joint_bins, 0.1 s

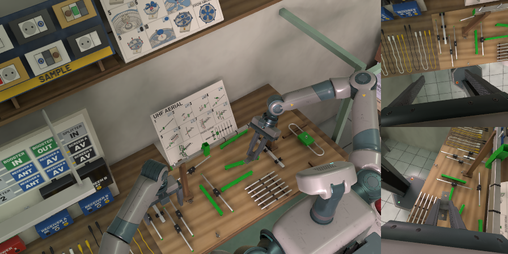R joints 105 47 -113 114 -64 52 -46, 527 -130 227, -9 49 -87, 98 18 0, 25. L joints 120 68 -97 127 111 -100 59, 433 359 369, 0 0 -100, 0 -100 0, 128. Torso joints 755. Base. Camera -242 569 1666, 57 -30 -77, -53 -85 -6

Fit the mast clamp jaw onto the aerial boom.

132 118 129 124 131 127 136 3 128 128 128 128 128 128 128 255 128 128 128 128
